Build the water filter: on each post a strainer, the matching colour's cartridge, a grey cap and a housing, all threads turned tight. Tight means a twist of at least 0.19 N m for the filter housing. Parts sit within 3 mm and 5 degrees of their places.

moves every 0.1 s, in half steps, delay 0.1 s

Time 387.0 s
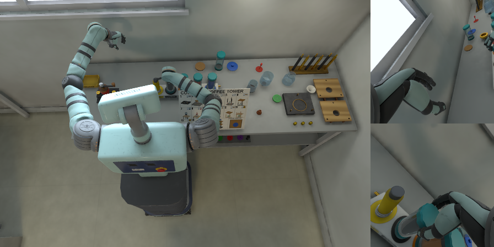C567 R470811456499600500500500600053t513508605i518574606m503573605e529772389 L403766481500600500446500416040t513487605i518434605m504435605e364736396

R499496497499600497500t501511499i499492500m501495500
R499498497499584497500t501504500i500498500m500499500e397492500
R499498497501564498500t501500500i500501500m500501500
R501496496501536498500t500499500i500502500m500502500
Rt501499500i500502500m500502500
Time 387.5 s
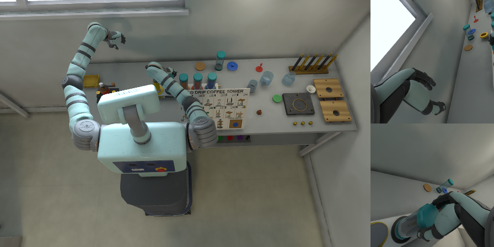C567 R470811457499600500580500559055t512507605i518574606m503574605e502774387 L402766482500600500446500416040t513487605i518434605m504435605e364736396

R502498497498502499500t500498500i500502500m500502500
Rt500496500i500504500m500503500
hold
Rt500496500i500501500
Ri499499500
R501496498i499499500
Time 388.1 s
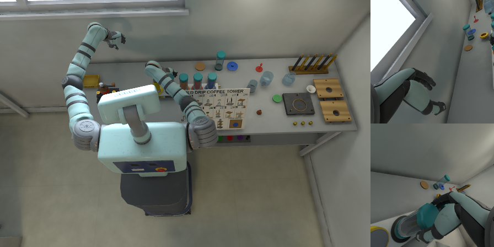C567 R469811456500600500583500555064t512502605i519579606m503578605e500774387 L402766481500600500446500416040t513487605i518434605m504435605e364736396

hold
Rt500499500
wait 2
R502496497501476503500
R502496497498450503500
R505496496496430502500e583502509
R505496496498414503500
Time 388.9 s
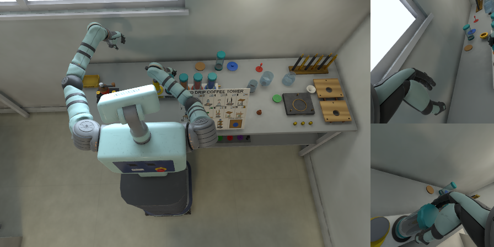C567 R469811456499600499567502575066t512500605i518578606m503578605e506775387 L402766481500600500446500416040t513487605i518434605m504435605e364736396

R505498496498408503500
R502498497499408502500
R502496497499406502500
R502496497499406502500e570462510
R503496499499406502500
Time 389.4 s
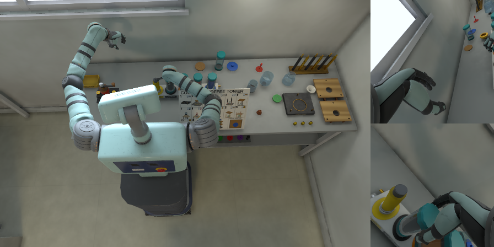C567 R470811456501600497485503599066t512500605i518578606m503578605e531771389 L403766481500600500446500416040t513487605i518434605m504435605e364736396

R504496501499406502500
R504494501499408502500
R503494499501408503500
R502494501501408503500
R502494501499410504500t500501500i500499500m500497500
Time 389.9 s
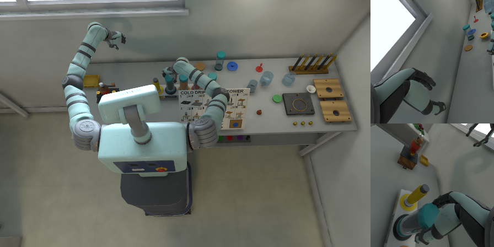C567 R470811456503600498418504557066t512500605i518578606m503578605e540762392 L403766481500600500446500416040t513487605i518434605m504435605e364736396

R500496500501422506500t500507500i500493500m500495500
R500496500501440506500t500509500i500491500
R501494498501466503500t500503500i500497500m500495500
Rt500503500i500503500m500495500
Ri500499500m500499500
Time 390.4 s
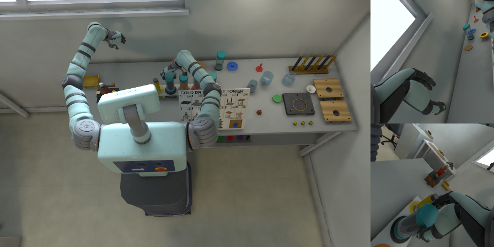C567 R470811456500600500400500497056t512505605i517574606m503573605e530759397 L402766482500600500446500416040t513487605i518434605m504435605e364736396

R503496495t501509500i500494500m501498500
Rt501514499i500490500m501496499
R501496498500504500500t502518498i500488499m501493498
R501496498500524500500t502528495i499481498m501489498
R501496496500548500500t503532493i499478497m500488498
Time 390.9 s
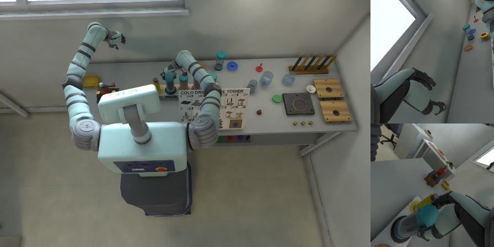C567 R470811456500600500400500501053t512508605i518573605m503573605e530759397 L402766482500600500446500416040t513487605i518434605m504435605e364736395

R502498494500570500500t503534492i499476497m500486498
R501498496500584500500t503534491e541514477
R501498496500590500500
R499498494502590501500
R498498496502590501500
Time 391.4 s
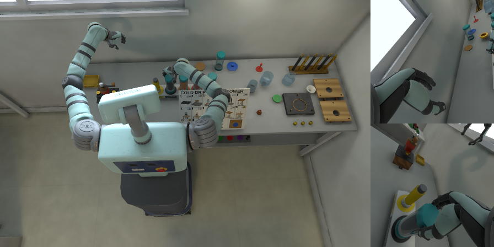C567 R470811456500600499421501561051t512509605i518573605m503573605e541762392 L403766481500600500446500416040t513487605i518434605m504435605e364736395

R498498496500590500500
R499496497500578500500
R499496497501562498500
R499496497501548498500
R499496497501540498500t505533491i498476496m501485497
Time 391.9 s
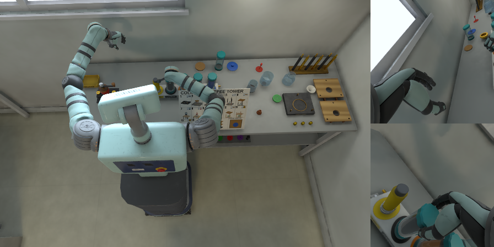C567 R470811456499600500489500599051t511509604i519573606m503573605e535769389 L402766482500600500446500416040t513487605i518434605m504435605e364736396

R499496497500538500500
R499496497498536499500t508534491
R499496497499526497500
R501496496501518498500
R501496496500514500500
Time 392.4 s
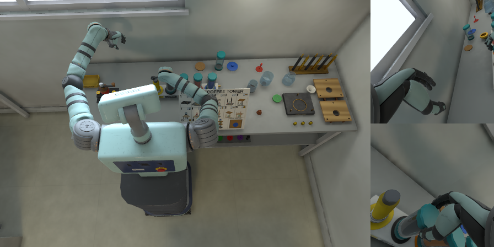C567 R470811456500600500519500598051t509509604i519572605m504573605e527773389 L403766482500600500446500416040t513487605i518434605m504435605e364736396

R501496496498512499500t510534491
R501496496498514499500
R501496496500514500500t511534491m499485497
R501496496500514500500
R499496497500514500500
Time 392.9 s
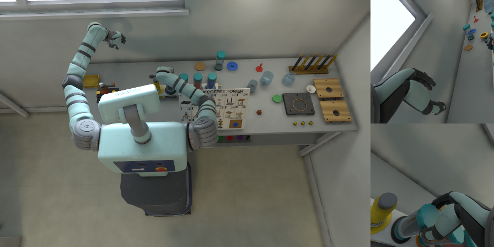C567 R470811456500600500530500595051t510509604i519572605m504573605e524774388 L403766482500600500446500416040t513487605i518434605m504435605e364736395

R499496497500514500500
R501496496498514499500t513534491
R501496498500496500500
hold
Rt515535491
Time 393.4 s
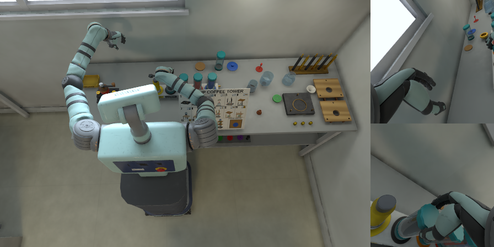C567 R470811456499600501533499595051t509508604i519572605m503572605e522775388 L402766482500600500446500416040t513487605i518434605m504435605e364736396

hold
R499496497
Rt508518498i498488499m500493499
R499494497t499500500i500499500m500499500
Rt500499500i500501500m500501500
Rt501499500i500501500m500501500
Rt502499500i500502500m500502500
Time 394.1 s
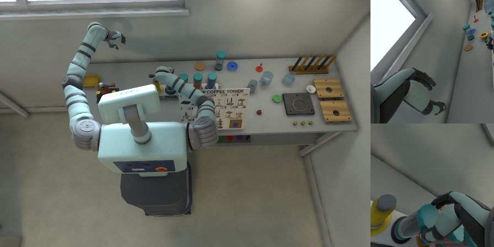C567 R469811456499600500533500595055t508506604i519574605m504574605e522774388 L403766482500600500446500416040t513487605i518434605m504435605e364736396

Rt501498500i500502500m500502500
Rt502490500i499508500m500508500
Rt502491500i499509500m500509500
R501486498t502494500i499506500m500506500
R501468498t502499500i499500500m500501500
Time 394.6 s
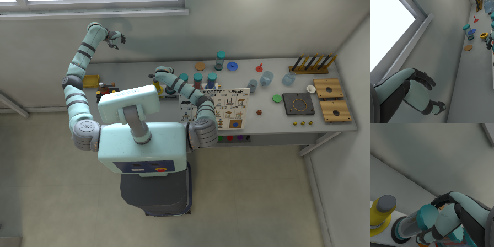C567 R469811456499600501534500594070t511499604i518582605m504581606e522774388 L402766481500600500446500416040t513487605i518434605m504435605e364736396

R508458498500498500500t501501500i500496500m500497500
R521456502500494500500i500497500
R540460505500490500500
R563468510500486500500e557480504
R574480515498486499500e567478501
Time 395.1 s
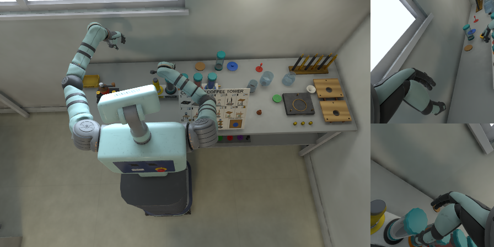C567 R474801457499600501529500596070t512498604i518580605m504581605e526773389 L402766481500600500446500416040t513487605i518434605m504435605e364736396

R574486515498488499500
R562492512500490500500
R545494508500492500500
R528496504500494500500
hold
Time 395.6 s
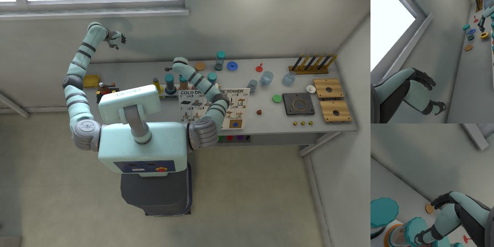C567 R490798461500600500519500598069t512498604i518580605m504581605e541769387 L403766482500600500446500416040t513487605i518434605m504435605e364736396

R502498497
hold
hold
B499499502
B498497508
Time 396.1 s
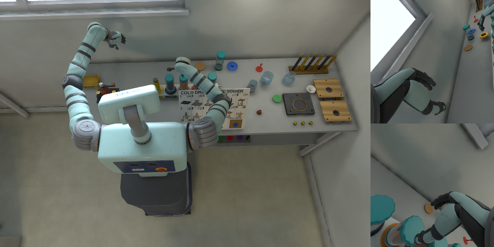C567 R493798461500600500517500599069t512498604i518580605m504581605e542768387 L402766481500600500446500416040t513487605i518434605m504435605e364736396

B495495517
B492492527
B489489536
B487487543
B485484550
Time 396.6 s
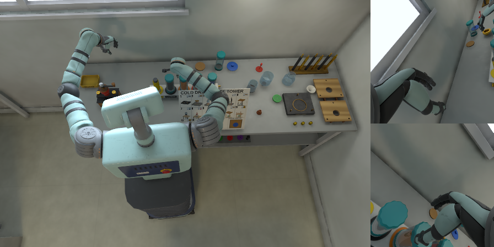C567 R485799461500600500509500600069t512498604i518580605m504581605e541768390 L393766474500600500453500411040t513487605i518434605m504435605e361736384

B484482557
B482480564
B481478569
B479476573
B478476575
